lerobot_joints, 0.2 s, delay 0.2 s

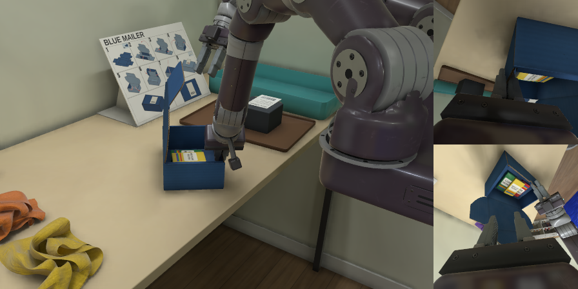R joints 14 82 -8 34 -144 -84 69, 633 -194 237, 0 60 -80, -100 1 1, 37. L joints -27 54 37 73 -31 -24 12, 502 -94 58, 41 -45 -79, 75 67 1, 7. Torso joints 871. Base. Camera -90 764 586, 52 -74 -43, -81 -59 4
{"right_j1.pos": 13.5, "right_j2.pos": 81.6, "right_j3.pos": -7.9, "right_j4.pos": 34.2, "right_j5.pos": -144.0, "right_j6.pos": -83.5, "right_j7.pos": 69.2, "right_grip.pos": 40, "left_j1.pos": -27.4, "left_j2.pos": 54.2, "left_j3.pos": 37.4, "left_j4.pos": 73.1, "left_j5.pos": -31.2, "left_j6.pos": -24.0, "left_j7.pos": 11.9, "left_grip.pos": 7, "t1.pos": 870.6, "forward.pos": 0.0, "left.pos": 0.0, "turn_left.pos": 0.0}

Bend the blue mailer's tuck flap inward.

{"right_j1.pos": 13.5, "right_j2.pos": 81.6, "right_j3.pos": -7.9, "right_j4.pos": 34.1, "right_j5.pos": -144.0, "right_j6.pos": -83.6, "right_j7.pos": 69.3, "right_grip.pos": 40, "left_j1.pos": -16.6, "left_j2.pos": 56.2, "left_j3.pos": 32.4, "left_j4.pos": 79.5, "left_j5.pos": -61.6, "left_j6.pos": -30.6, "left_j7.pos": 17.2, "left_grip.pos": 0, "t1.pos": 870.5, "forward.pos": 0.2, "left.pos": -0.1, "turn_left.pos": 0.0}
